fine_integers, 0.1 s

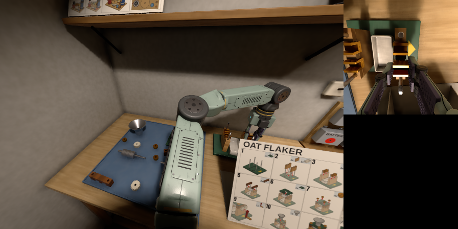R 677 -400 124, 0 0 -100, -27 -96 0, 29. Base. Camera 245 1 551, 83 1 -56, 1 -100 0
67675,-40026,12425,-31081,4357,-64,2852,0,0,0

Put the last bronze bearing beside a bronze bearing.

67675,-40026,11925,-31089,4343,-64,2372,1,-1,1
